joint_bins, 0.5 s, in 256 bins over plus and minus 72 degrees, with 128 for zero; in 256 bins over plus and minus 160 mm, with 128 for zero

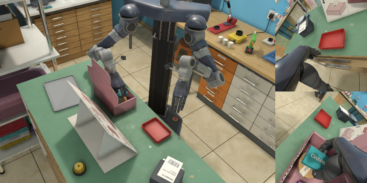R joints 52 52 -68 106 64 -82 -14, 464 -132 77, 0 0 -100, 60 80 0, 50, tips 15 13 124, 24 78 125, 6 78 125, -10 43 56, -22 42 51. L joints 54 47 -66 121 31 -98 35, 458 202 100, 0 0 -100, -100 0 0, 96, tips 15 12 123, 21 -106 124, 4 -106 125, -13 -107 122, -28 -104 102. Torso joints 569. Base. Camera 1471 285 1068, -71 -22 -67, -31 95 3

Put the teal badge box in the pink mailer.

132 119 121 125 121 134 121 93 127 125 128 129 130 128 128 130 129 128 128 128 128 128 128 128 128 128 128 128 128 128 255 128 128 128 128 128 128 128 128 128 128 128 128 128 128 128 128 128 128 128
